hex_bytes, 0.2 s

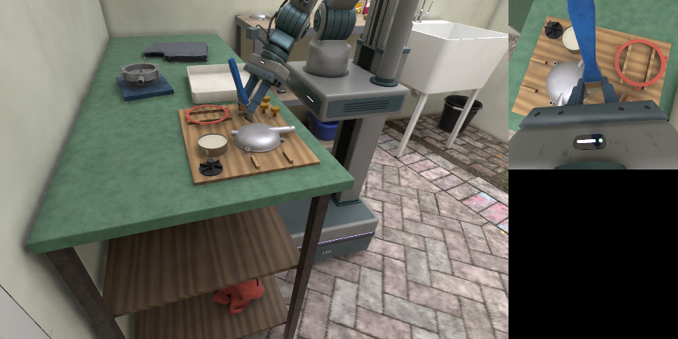R -10 298 673, -48 80 -36, -61 0 79, 31. Base. Camera 1195, 2 60 80, 100 -3 0

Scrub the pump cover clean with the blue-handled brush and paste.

74A761787800800800CD7800800800
